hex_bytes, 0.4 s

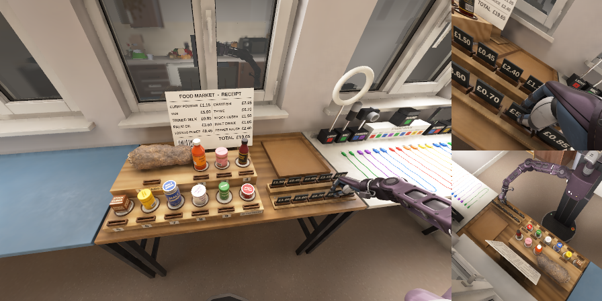R 466 558 376, -22 98 4, -13 -7 99, 2, tips 13 30 105, 21 45 106, 5 46 106, -9 34 55, -18 32 50. Base. Head -8 40. Camera 612, 0 65 76, 100 0 0

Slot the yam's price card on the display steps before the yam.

81E80176B800800800FFF8178AD7AE7E87C87E08017E37DA8007FE7E88098097EB800800800800800
